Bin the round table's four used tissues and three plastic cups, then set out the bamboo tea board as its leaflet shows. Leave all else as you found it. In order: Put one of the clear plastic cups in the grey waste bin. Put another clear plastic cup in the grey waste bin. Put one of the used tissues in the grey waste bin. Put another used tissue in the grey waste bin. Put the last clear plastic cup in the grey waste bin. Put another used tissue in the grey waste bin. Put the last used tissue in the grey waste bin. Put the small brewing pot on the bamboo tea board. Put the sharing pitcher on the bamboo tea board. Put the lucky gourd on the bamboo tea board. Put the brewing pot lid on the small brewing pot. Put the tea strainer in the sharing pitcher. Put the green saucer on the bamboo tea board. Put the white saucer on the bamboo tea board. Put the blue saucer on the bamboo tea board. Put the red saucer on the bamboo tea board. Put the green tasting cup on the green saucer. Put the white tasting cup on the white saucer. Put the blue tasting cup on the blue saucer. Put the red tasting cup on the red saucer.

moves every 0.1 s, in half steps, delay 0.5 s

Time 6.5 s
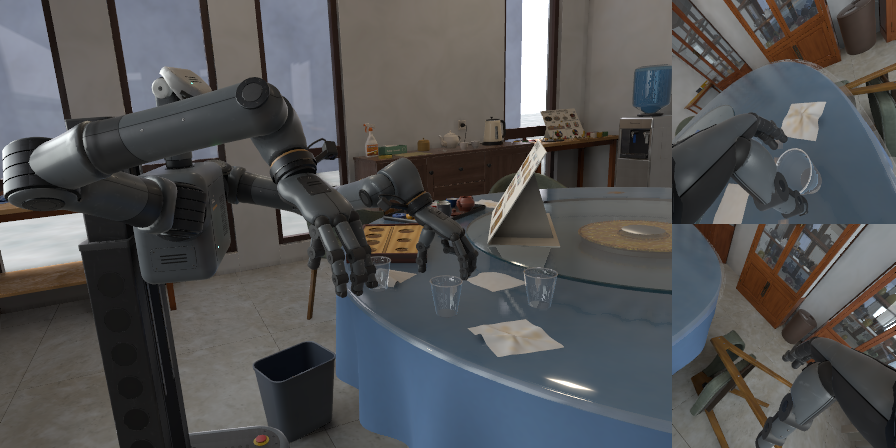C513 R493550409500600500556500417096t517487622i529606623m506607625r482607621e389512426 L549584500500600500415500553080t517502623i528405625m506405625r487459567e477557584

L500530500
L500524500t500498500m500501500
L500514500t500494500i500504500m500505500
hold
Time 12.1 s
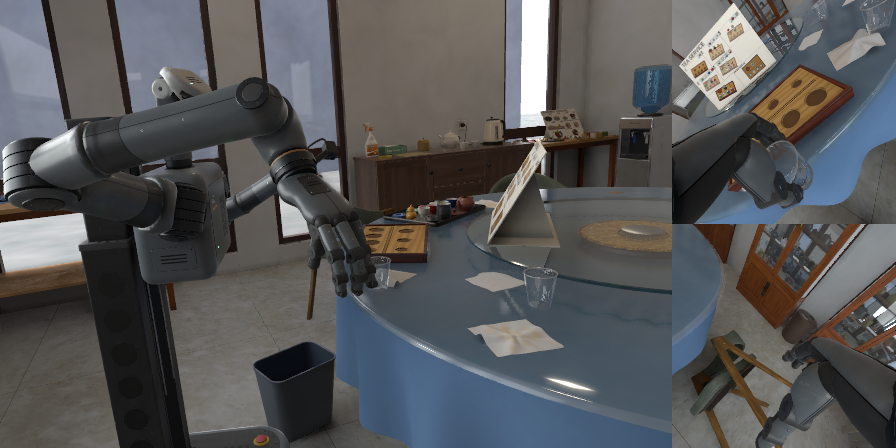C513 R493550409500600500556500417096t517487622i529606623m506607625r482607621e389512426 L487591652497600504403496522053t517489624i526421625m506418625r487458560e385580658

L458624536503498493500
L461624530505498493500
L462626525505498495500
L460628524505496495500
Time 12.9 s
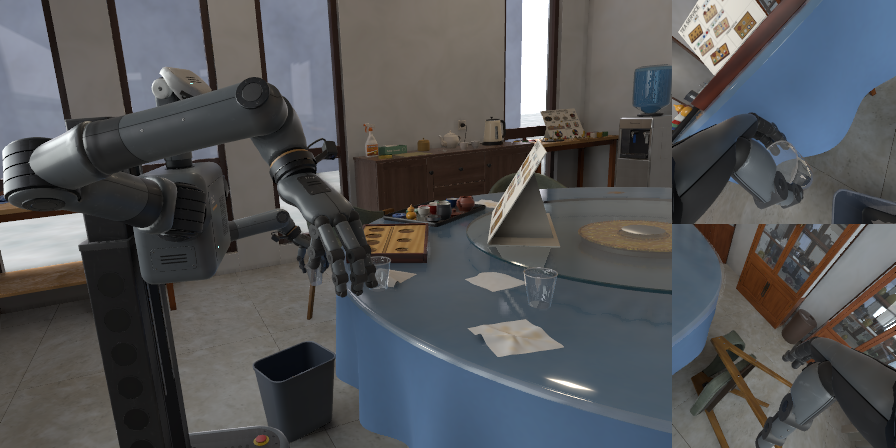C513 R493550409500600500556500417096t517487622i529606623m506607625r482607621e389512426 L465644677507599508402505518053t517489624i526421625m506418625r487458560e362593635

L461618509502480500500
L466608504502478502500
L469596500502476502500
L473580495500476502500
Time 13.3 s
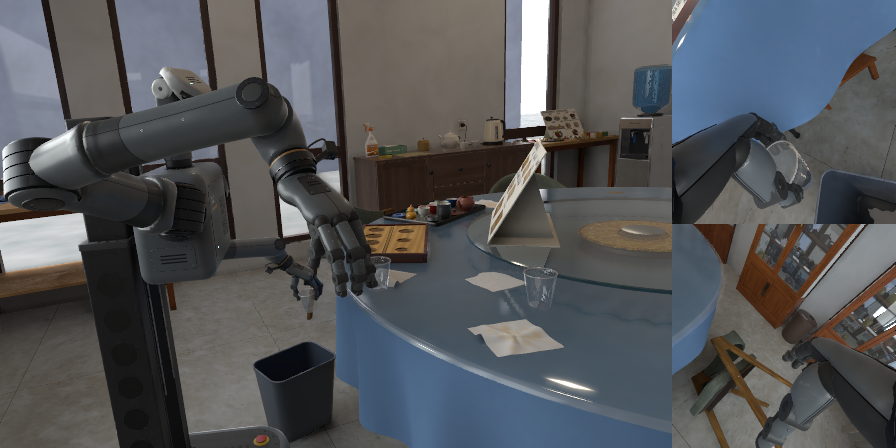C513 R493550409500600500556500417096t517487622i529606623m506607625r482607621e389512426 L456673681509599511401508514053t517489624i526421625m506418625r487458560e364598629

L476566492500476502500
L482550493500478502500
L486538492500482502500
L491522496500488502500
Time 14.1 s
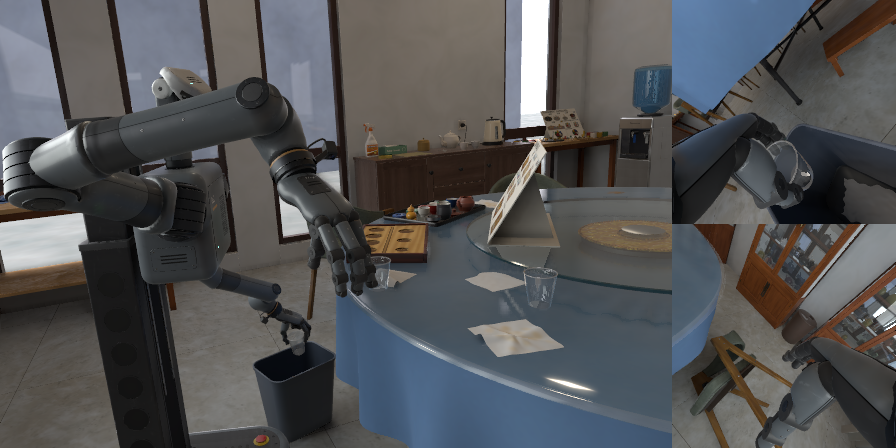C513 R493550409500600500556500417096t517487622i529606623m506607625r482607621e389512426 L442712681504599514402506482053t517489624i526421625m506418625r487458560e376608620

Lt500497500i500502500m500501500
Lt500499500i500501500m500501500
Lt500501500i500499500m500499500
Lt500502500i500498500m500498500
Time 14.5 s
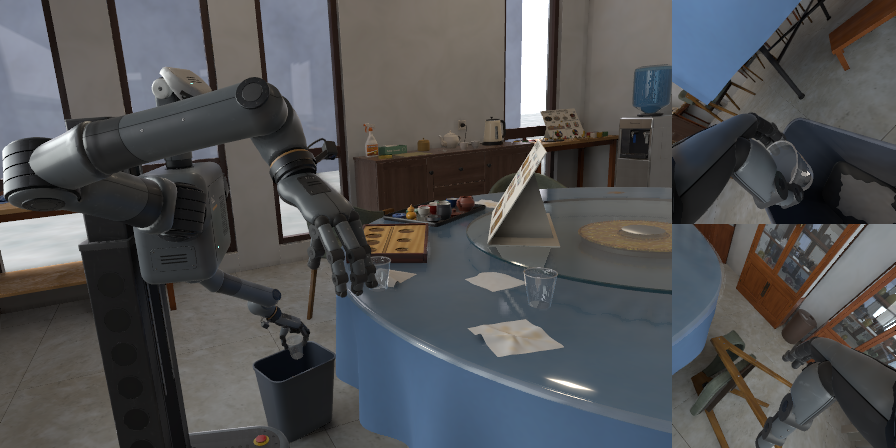C513 R493550409500600500556500417096t517487622i529606623m506607625r482607621e389512426 L441714681503599514402506479055t517490624i527420625m506417625r487458560e376608619

Lt500502500i500497500m500497500
Lt500503500i500497500m500497500
Lt500506500i501492500m500494500r500501502
Lt500504500m500496500r500501504
Lr500501505
hold
L502492500500502500500t500505500i500495500m500496500r500500503
L504470499496510501500t500506500i501494500m500494500e486494499
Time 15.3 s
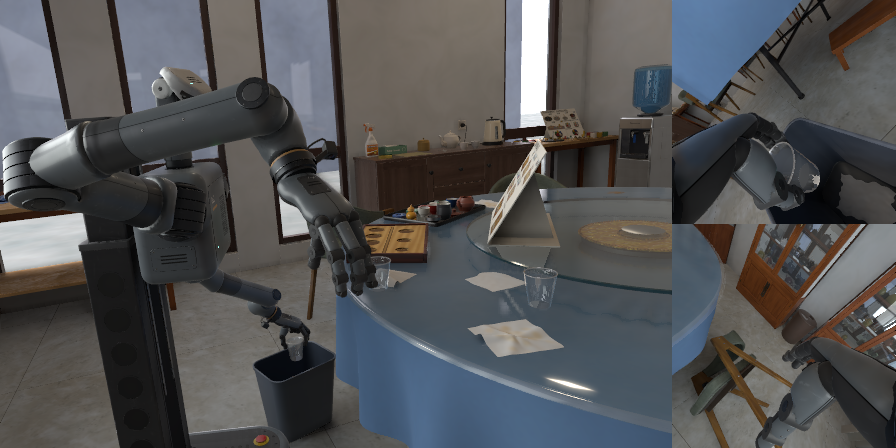C513 R493550409500600500556500417096t517487622i529606623m506607625r482607621e389512426 L441714681503599514402506479063t517493624i527416625m506413625r487459560e376608619

L507446495494516501500e472486505
L511424492492522501500e461476511
L516408489492524501500
L524392485490524502500
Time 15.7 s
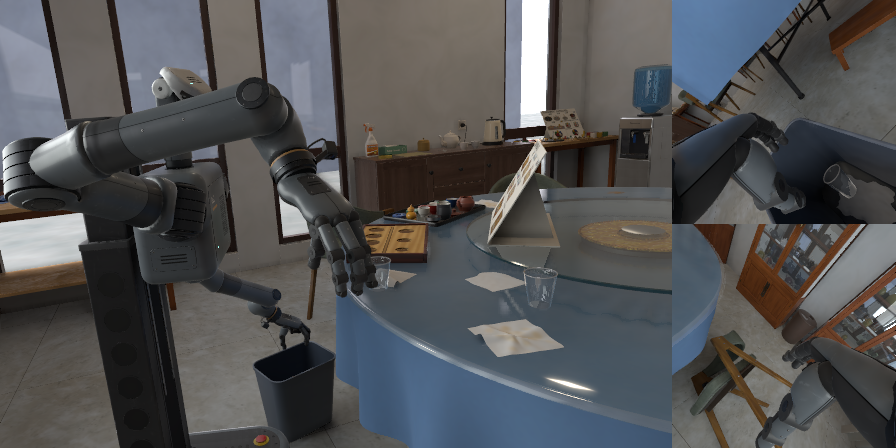C513 R493550409500600500556500417096t517487622i529606623m506607625r482607621e389512426 L441713681503599514402506479069t517496624i527411625m506411625r487460565e376608619

L531380482490524502500
L537374479492522503500
L540370476492520503500
L544372476493516505500
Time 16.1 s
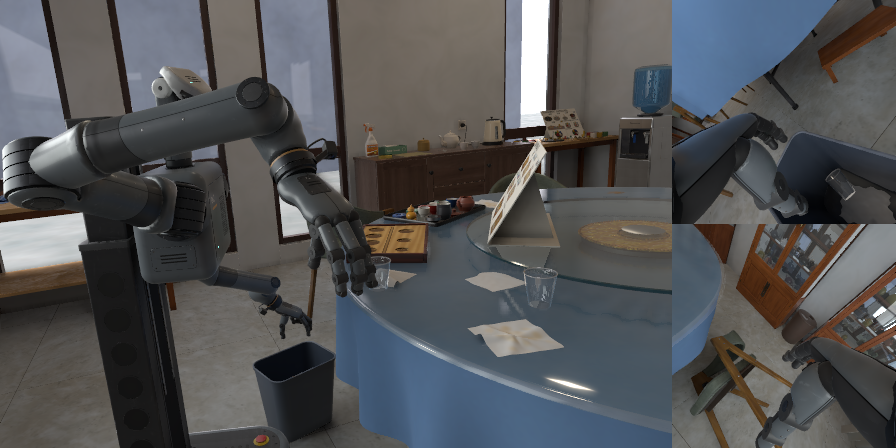C513 R493550409500600500556500417096t517487622i529606623m506607625r482607621e389511426 L444697679503600509400504494080t517501624i528405625m506405625r487459567e368604620

L546374475495514507500e500480535
L548374473497512507500
L550376472498508509500
L552378472499506508500
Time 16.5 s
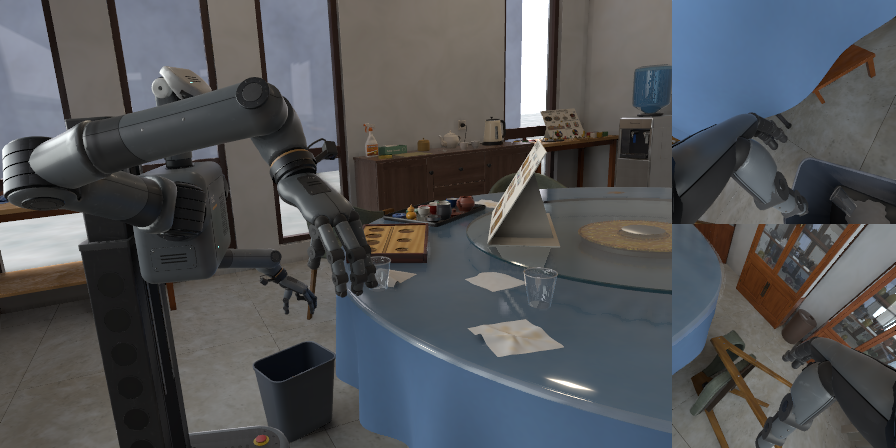C513 R493550409500600500556500417096t517487622i529606623m506607625r482607621e389511426 L452670675502600503400502510080t517502624i528405625m506405625r487459567e361596626

L553378470499506508500
L554382463499506508500
L557386459499504508500
L560390450499504506500
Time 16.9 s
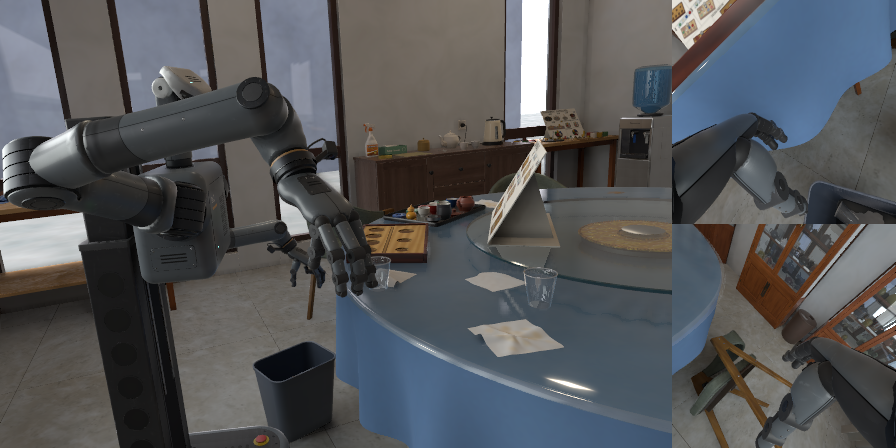C513 R493550409500600500556500417096t517487622i529606623m506607625r482607621e389511426 L462642669497600501402496518080t517502624i528405625m506405625r487459567e362592635

L560396440499506504500
L561404432501506504500
L563412421500506502500
L562424409498506498500
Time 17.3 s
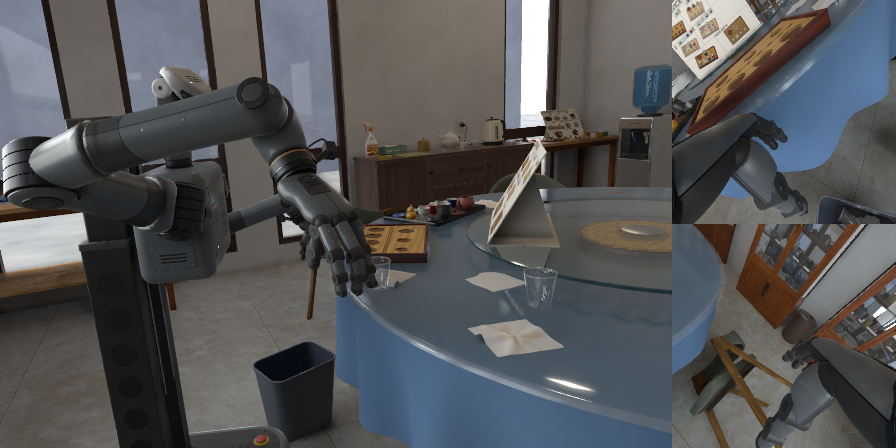C513 R493550409500600500556500417096t517487622i529606623m506607625r482607621e389511426 L474616661491600501403491522080t517502624i528405625m506405625r487459567e373588648

L563440399497506496500
L561456391499504494500e590480514
L558468384499504492500e592486503
L555478378497506492500
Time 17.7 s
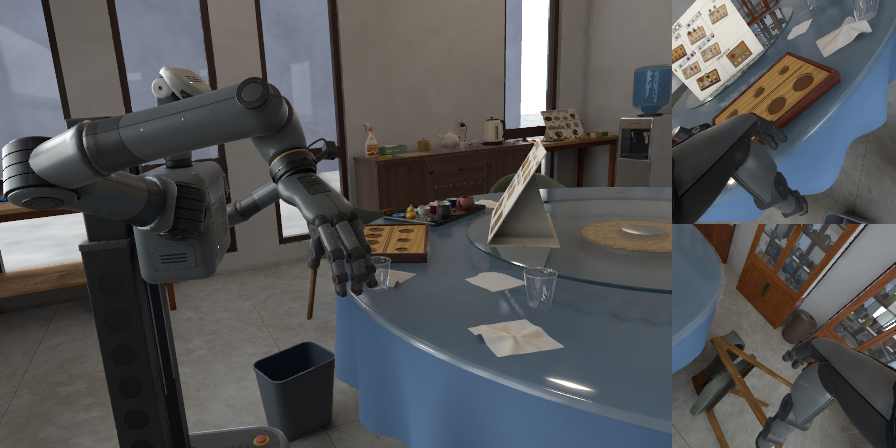C513 R493550409500600500556500417096t517487622i529606623m506607625r482607621e389511426 L488595646488599502404488526080t517502624i528405625m506405625r487459567e391581659

L552484374496506491500
L548486373498506490500
L541488368497506492500
L532490366497506492500e598510449
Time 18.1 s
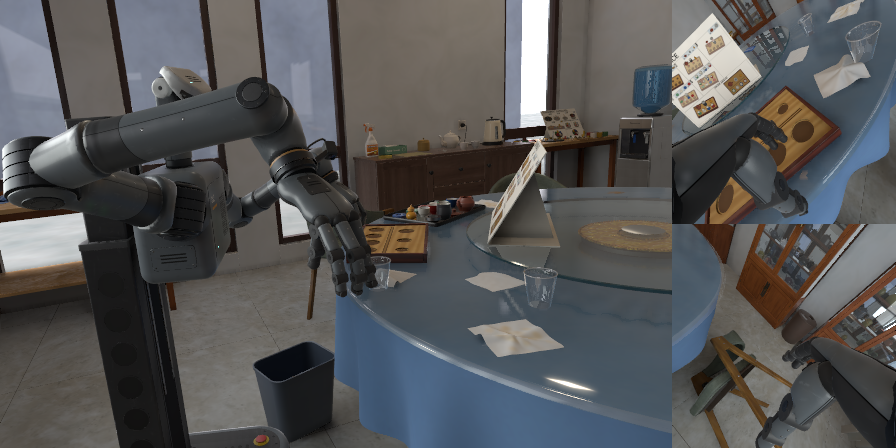C513 R493550409500600500556500417096t517487622i529606623m506607625r482607621e389511426 L500584626490600502405490529080t517502624i528405625m506405625r487459567e406577662

L522494366497506492500
L510498368
L503502375497504496500
L500506388
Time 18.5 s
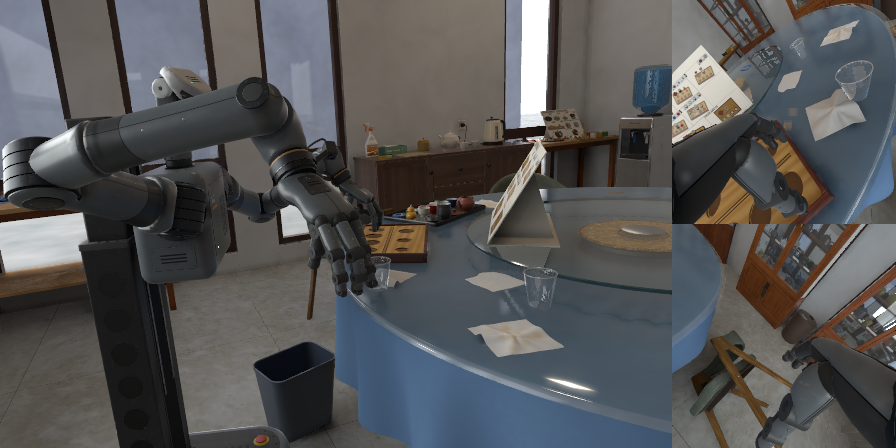C513 R493550409500600500556500417096t517487622i529606623m506607625r482607621e389511426 L512580595496600501406496533080t517502624i528405625m506405625r487459567e433573658

L499510405500504498500
L500514423
L503516438498502498500
L506516454
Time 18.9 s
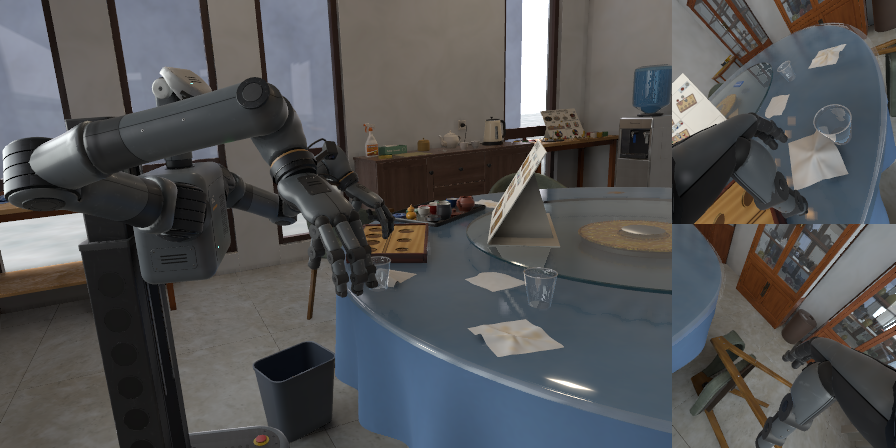C513 R493550409500600500556500417096t517487622i529606623m506607625r482607621e389512426 L515580566499600501407499537080t517502624i528405625m506405625r487459567e452574644

L505514471
L502506487
L500502498
hold
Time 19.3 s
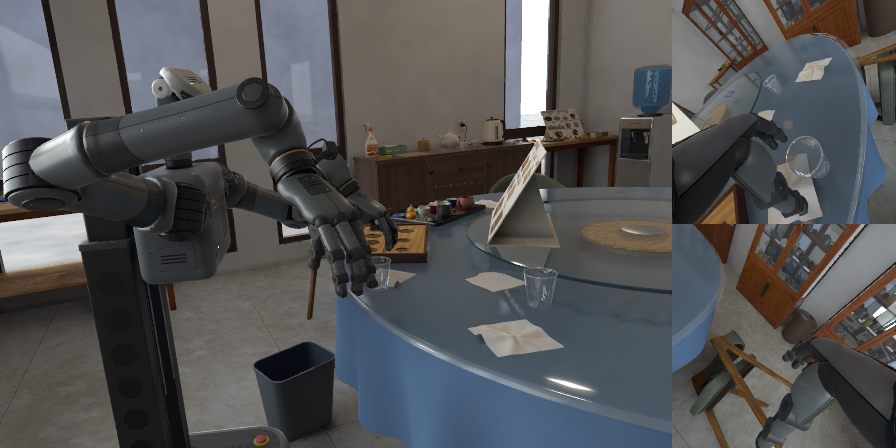C513 R493550409500600500556500417096t517487622i529606623m506607625r482607621e389512426 L515582548500600501408500538080t517502624i528405625m506405625r487459567e461575632

hold
L502516500
L506530497
L506536497
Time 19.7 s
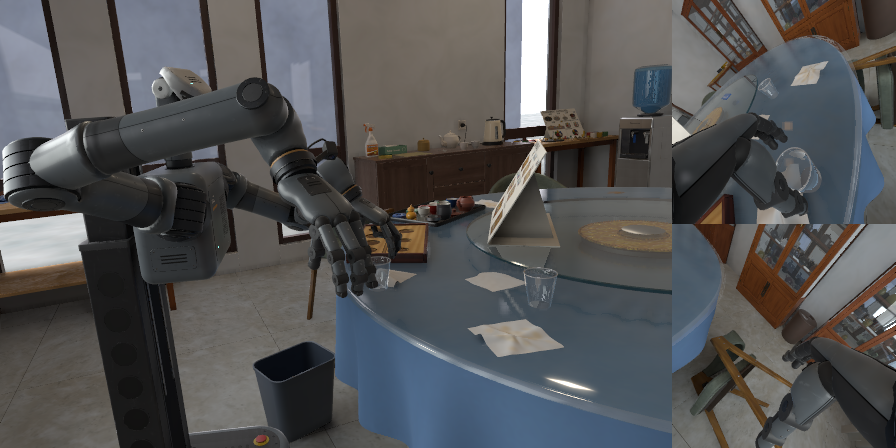C513 R493550409500600500556500417096t517487622i529606623m506607625r482607621e389512426 L515584544500600500408500539080t517502624i528405625m506405625r487459567e462576630

L504536497
L502530500
L500522500t500498500i500502500m500503500
Lt500496500i500504500m500505500
Lt500496500i500504500m500505500
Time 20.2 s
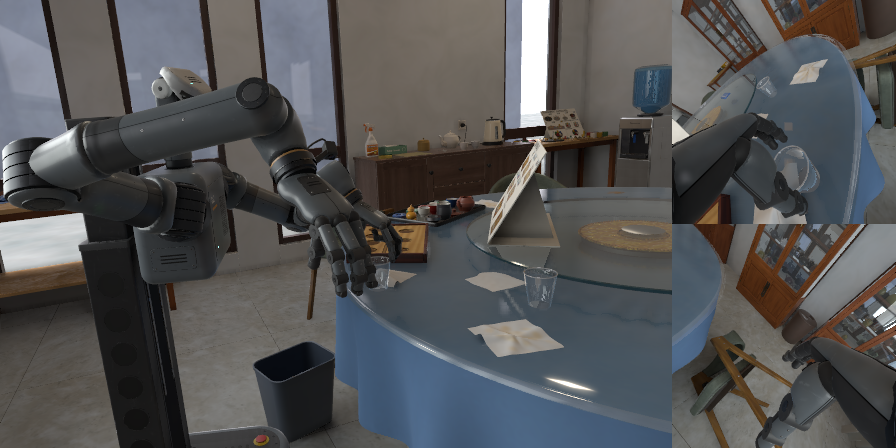C513 R493550409500600500556500417096t517487622i529606623m506607625r482607621e389512426 L516588543500600500408500539080t517502624i528405625m506405625r487459567e461578630

Lt500496500i500504500m500505500
Lt500496500i500504500m500505500
Lt500496500i500504500m500505500
Lt500496500i500504500m500505500
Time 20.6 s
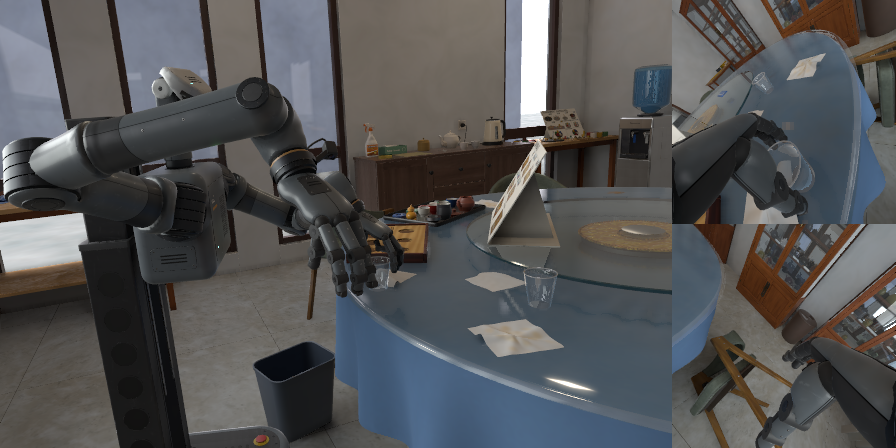C513 R493550409500600500556500417096t517487622i529606623m506607625r482607621e389512426 L516594543500600500408500539078t517500624i528406625m506407625r487459567e459580630

Lt500496500i500504500m500505500
Lt500496500i500504500m500505500
Lt500496500i500504500m500505500
Lt500501500i500505500m500500499
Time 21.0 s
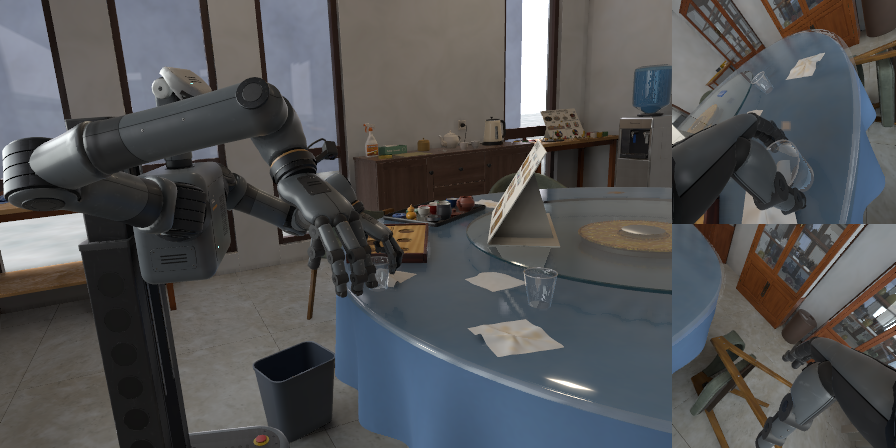C513 R493550409500600500556500417096t517487622i529606623m506607625r482607621e389512426 L516594543500600500408500539067t517495624i527412625m506413625r487459567e459580630

Li500505500m500499500
Li500505500
Li500505500
Lt500495500i500501500m500502500
Lt500492500m500503499r500500497
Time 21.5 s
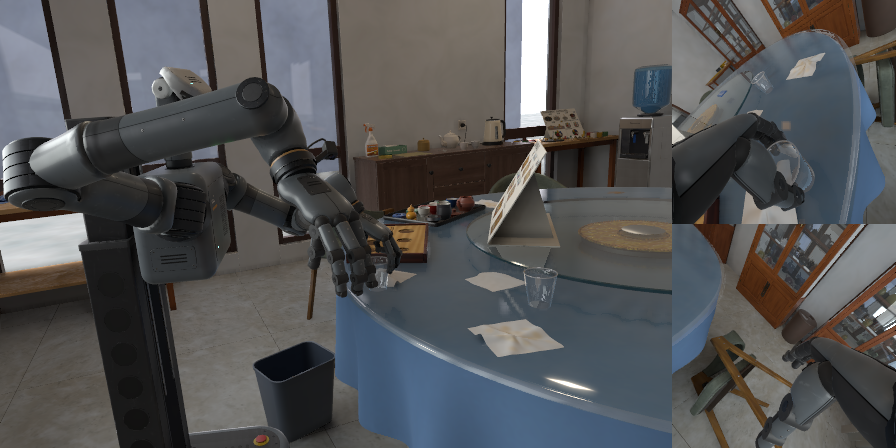C513 R493550409500600500556500417096t517487622i529606623m506607625r482607621e389512426 L516594543500600500408500539057t517492624i527418625m506419625r487459567e459579630

L500496500
L500478500i500504500m500503500r500500497
L500452500r500500497
L498428500t501495500r500500497
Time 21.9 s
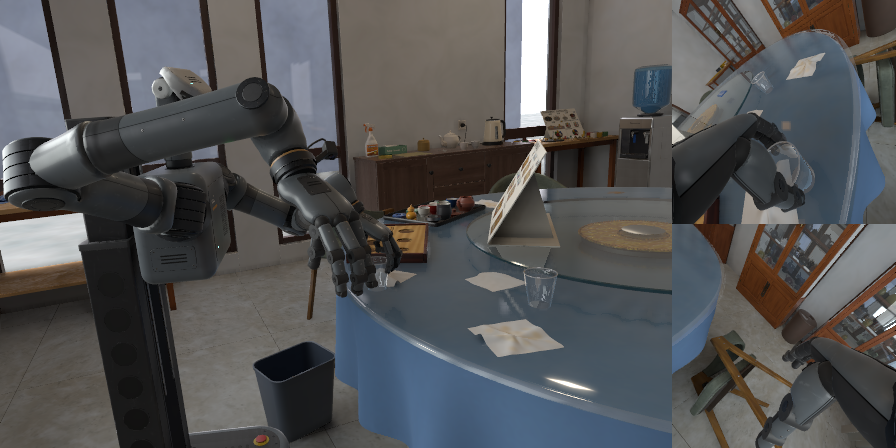C513 R493550409500600500556500417096t517487622i529606623m506607625r482607621e389512426 L516594543500600500408500539058t517494624i526422625m506417625r487459567e459579630

L498412502m500503499r500500497
L497406507
L493408518
L491418538500498500500
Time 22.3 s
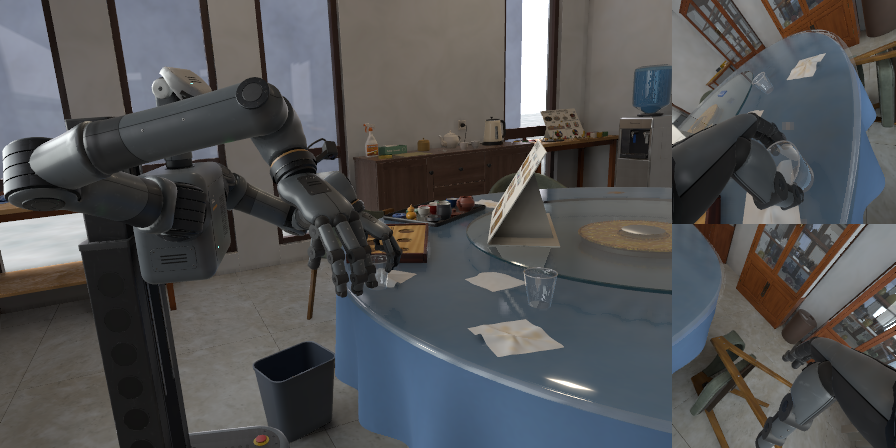C513 R493550409500600500556500417096t517487622i529606623m506607625r482607621e389512426 L517591543500600500408500539055t516491624i526421625m506419625r487459563e461578630

L489432561500496500500e496458542
L488450588498494498500e472462570
L486462610498492498500e452482580
L484478631498490500500
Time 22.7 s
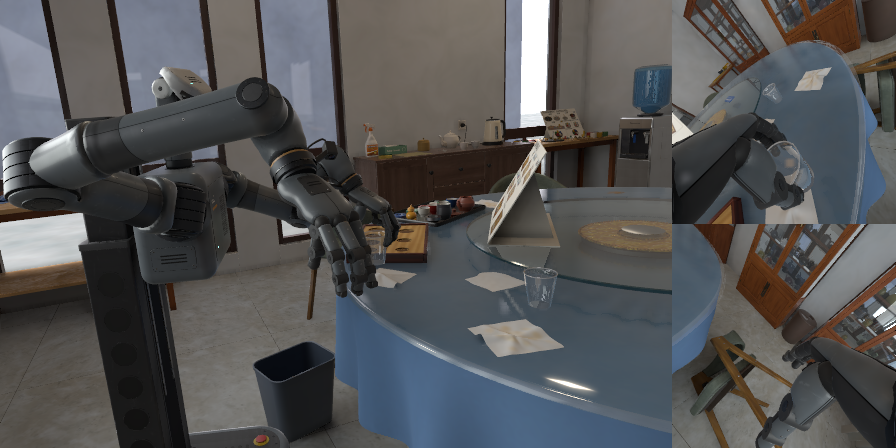C513 R493550409500600500556500417096t517487622i529606623m506607625r482607621e389512426 L516572544500600500408500539054t517491624i526422625m506420624r487459560e466570627

L483490648496490501500
L478502655496490501500
L472510658498488500500
L465518653500488502500e390538543
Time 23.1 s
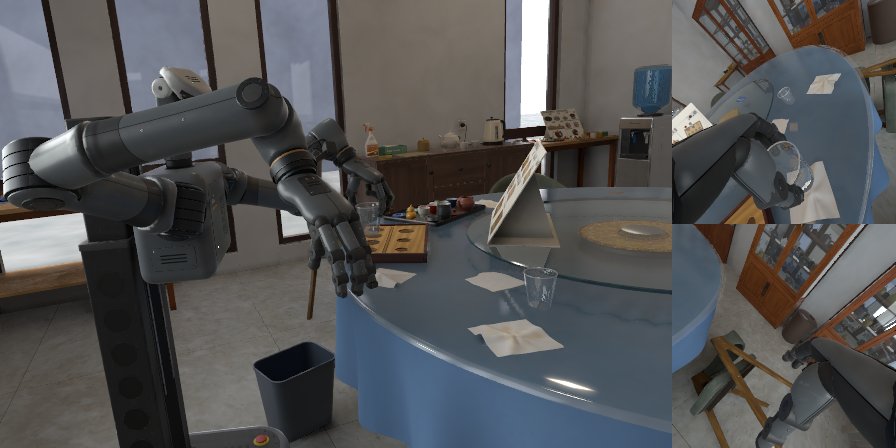C513 R493550409500600500556500417096t517487622i529606623m506607625r482607621e389511426 L514559557501600499407502536054t517491624i526422625m506420624r487459560e464564636

L458524648501490504500e379526539
L450532646501490506500e375524529
L439538642501490506500e384532509
L432546629501492508500e386528501
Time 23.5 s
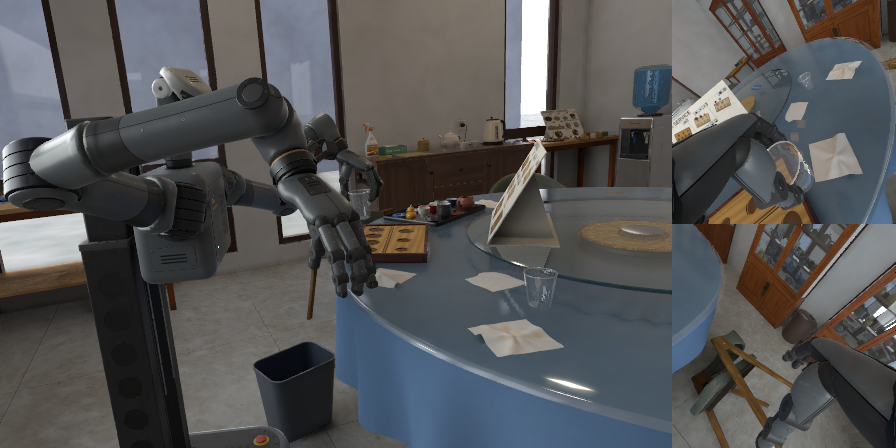C513 R493550409500600500556500417096t517487622i529606623m506607625r482607621e389512426 L510557592502600495404503528054t517491624i526422625m506420624r487459560e439569657

L430556615504492509500e394528489
L428576603505492507500e399544470
L428596593505490505500e398554452
L431614578505490503500
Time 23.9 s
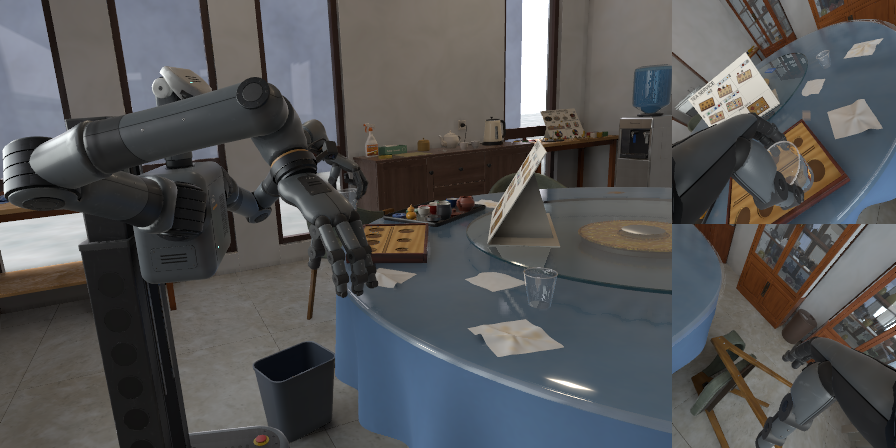C513 R493550409500600500556500417096t517487622i529606623m506607625r482607621e389512426 L499562625500600495402501520054t517491624i526422625m506420624r487459560e413576662

L433630565504490501500
L439640554504490501500
L443642543506490499500
L445646535506492497500
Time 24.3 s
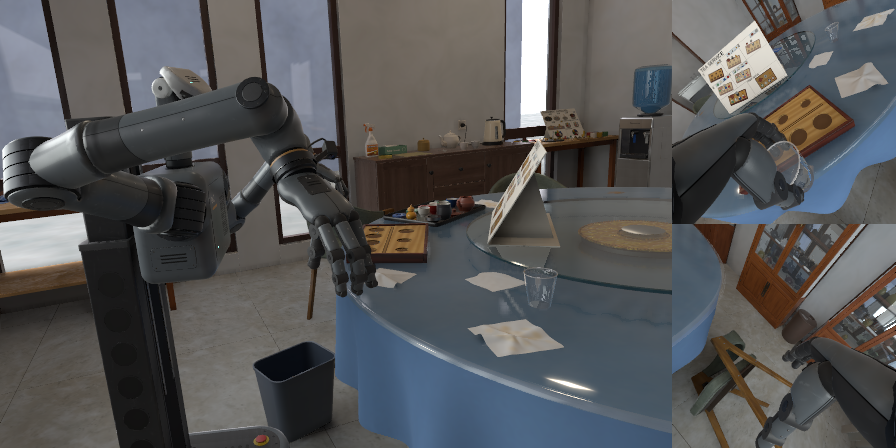C513 R493550409500600500556500417096t517487622i529606623m506607625r482607621e389512426 L484576649496600497401497514054t517491624i526422625m506420624r487459560e390585656

L449648530505492495500
L452648525505490495500
L453648521505490495500
L453650521505488493500
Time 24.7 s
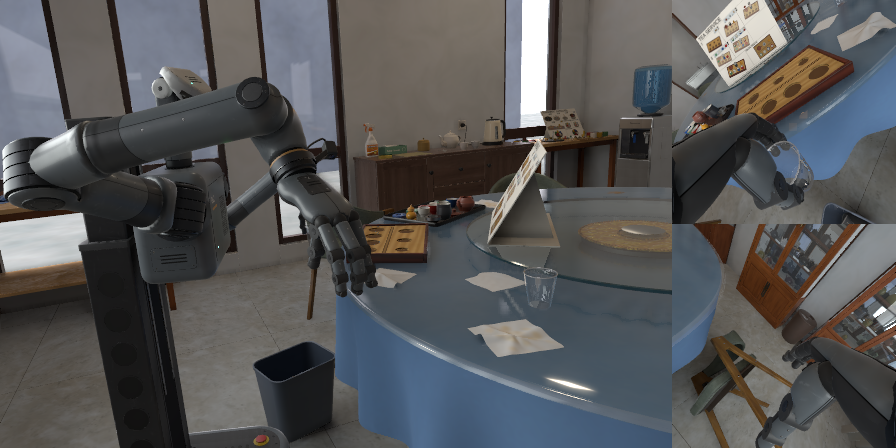C513 R493550409500600500556500417096t517487622i529606623m506607625r482607621e389512426 L470605663496600499400496507054t517491624i526422625m506420624r487459560e369594639

L453648521505484493500
L455636521502482491500
L457626520502480491500e511518459
L461610517501480492500e508510478
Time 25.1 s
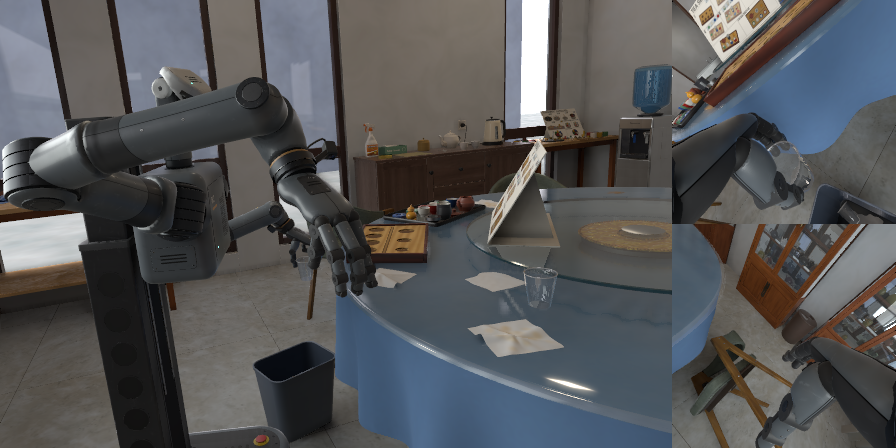C513 R493550409500600500556500417096t517487622i529606623m506607625r482607621e389512426 L458637669499600503400499500054t517491624i526422625m506420624r487459560e359597622

L466594514498478490500e504502497
L468578516499478492500
L472564515499478492500
L477548510499480492500
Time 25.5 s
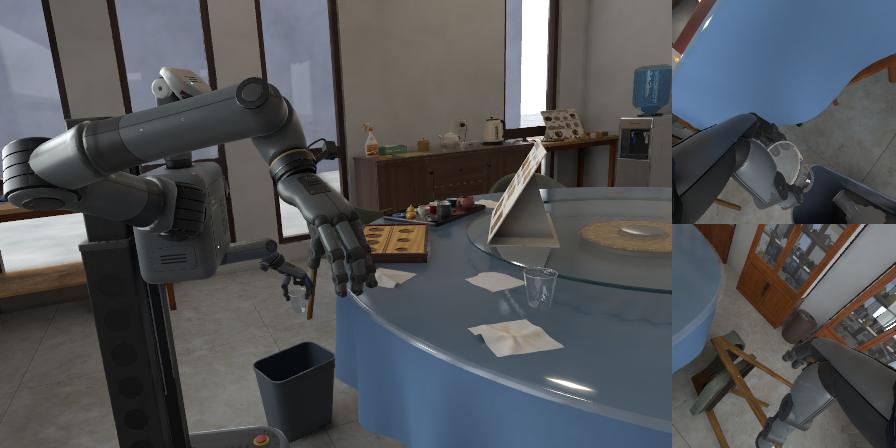C513 R493550409500600500556500417096t517487622i529606623m506607625r482607621e389512426 L447668673504600506401505489054t517491624i526422625m506420624r487459560e359601612

L483534507499484494500e504504499
L491518506500492498500e499500506
hold
hold
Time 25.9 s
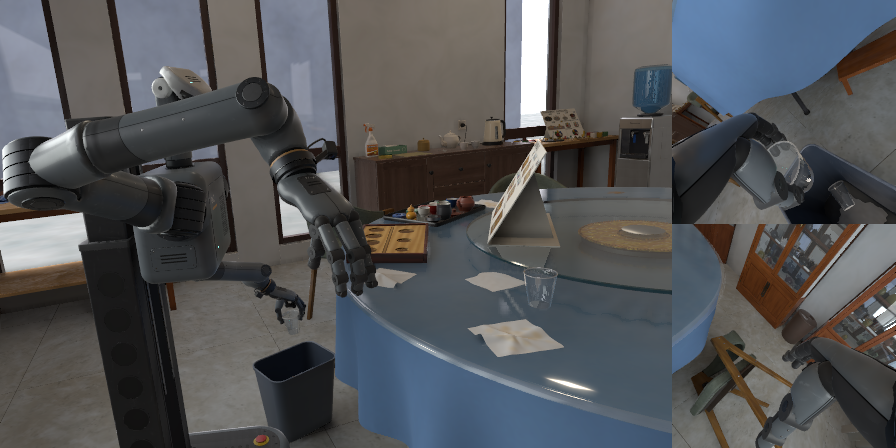C513 R493550409500600500556500417096t517487622i529606623m506607625r482607621e389511426 L440688676509599506404510473054t517491624i526422625m506420624r487459560e360602611

hold
hold
L502518500
L502536500
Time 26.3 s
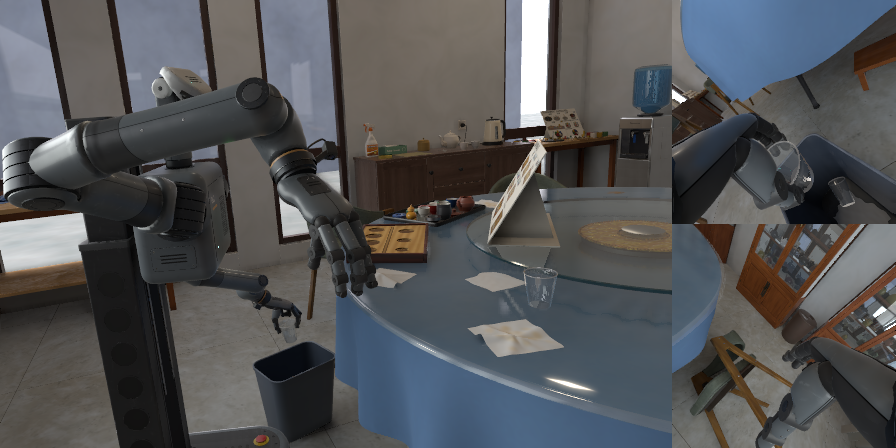C513 R493550409500600500556500417096t517487622i529606623m506607625r482607621e389512426 L437695678512599506408513464054t517491624i526422625m506420624r487459560e361602611

L500550502
L500556500
L500552500500498498500
L500544500
L500536500500500500500
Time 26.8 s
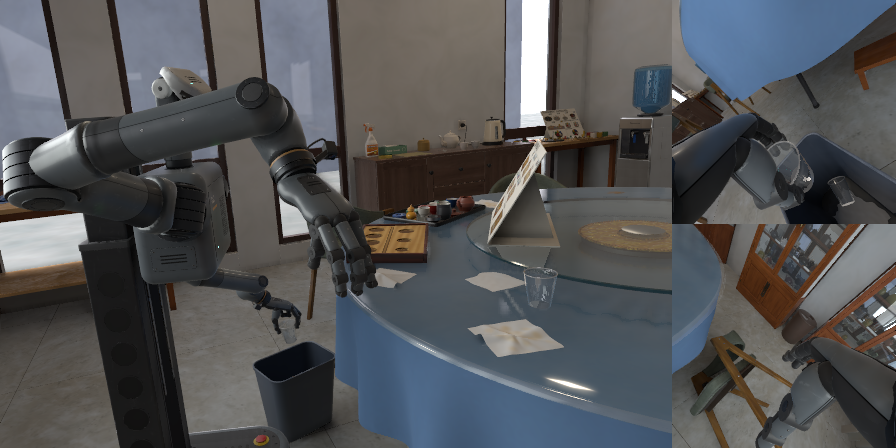C513 R493550409500600500556500417096t517487622i529606623m506607625r482607621e389512426 L437696678512599506408513464054t517491624i526422625m506420624r487459560e361603612

L502526500t500496500i500502499m500501500r500499500
L500514500t500499500i500501500
Lt500501500i500499500m500499500r500501500
Lt500501500i500499500m500499500r500501500
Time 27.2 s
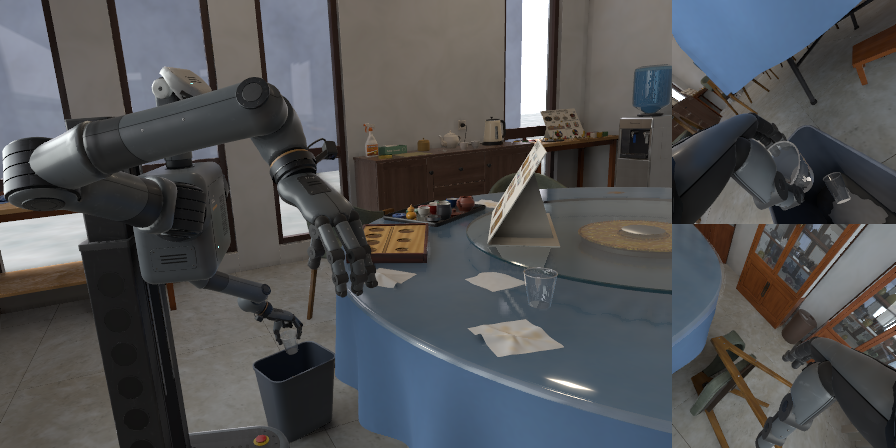C513 R493550409500600500556500417096t517487622i529606623m506607625r482607621e389512426 L437708678513599506408514463054t517491624i526422625m506420624r487459560e368604618

Lt500502500i500498500m500498500
Lt500503500i500497500m500497500
Lt500506500i501493500m500493500r500500501
Lt500504500i501491500r500500504
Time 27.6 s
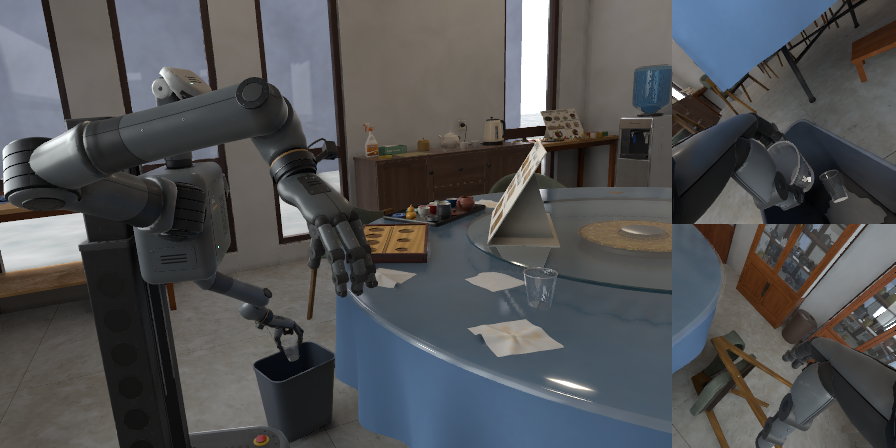C513 R493550409500600500556500417096t517487622i529606623m506607625r482607621e389512426 L437713678512599506408514464055t517491624i526421625m506420624r487459560e370605619

Lt500501500r500500505
Lt500499500m500498500r500500505
L500496500t500497500i500502500m500503500
L502478500500506500500t500492500i499508500m500509500r500500502
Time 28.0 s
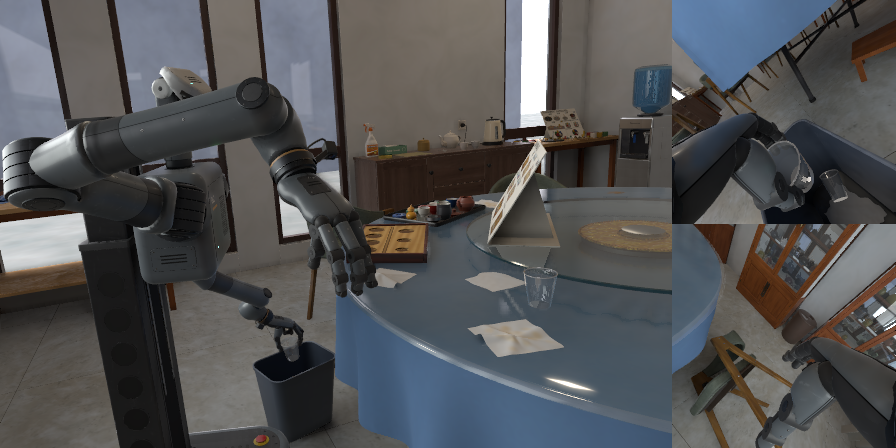C513 R493550409500600500556500417096t517487622i529606623m506607625r482607621e389512426 L437713678512599506408514464060t517494624i527419625m506417624r487460560e370605619

L503456495500510502500t500488500i499510500m500512500
R500500500 L509432492501514504500t500489500i499510500m500506500
L516414489501518504500t500497500i500504500m500505500
L526398485499520504500t500498500i500504500m500503500
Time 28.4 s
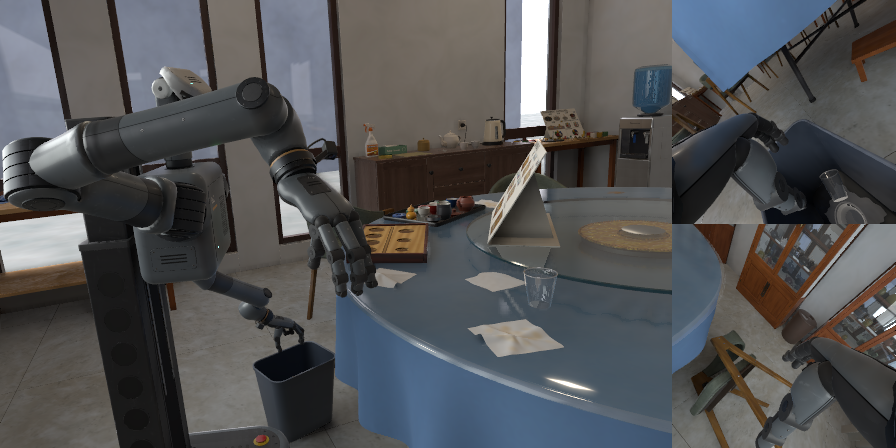C513 R493550409500600500556500417096t517487622i529606623m506607625r482607621e389512426 L437713678512599506408514464069t517496624i527411625m506411624r487460565e370605619

L531384482499522504500t500497500e463474497
L539378479499522504500t500501500m500501500
L544376476499520506500t500496499i500503499m500503499r500500499
L548378475499518506500t500498500i500501500m500501500r500501500
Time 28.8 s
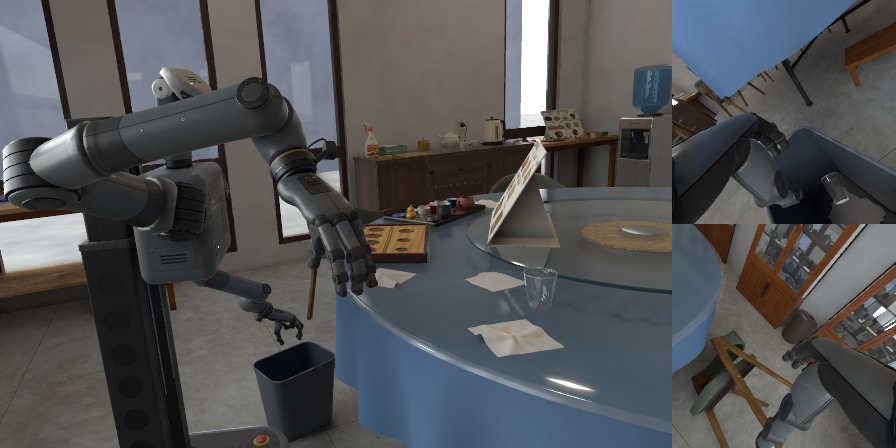C513 R493550409500600500556500417096t517487622i529606623m506607625r482607621e389512426 L438701677511599506405512472047t517485624i526422625m506422625r487460567e362601619

L552380472499518506500t500496500i500502500m500501500r500500499
L555382469499518506500t500499500i500499500m500499500r500500501
L557384469499516506500m500499500e516490544
L559384469497514507500t500501500e528494550
